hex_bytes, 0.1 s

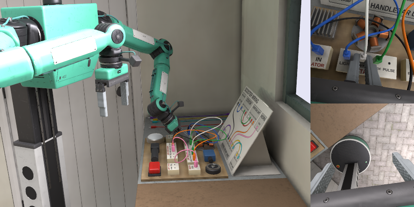R -136 296 1027, 0 100 0, -43 0 -90, 110. L 123 627 1581, 66 75 0, -1 1 -100, 11. Base. Camera 671, -1 27 96, 100 5 0

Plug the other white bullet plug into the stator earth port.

8008008008008008000008018008008017F4800FFF800800800
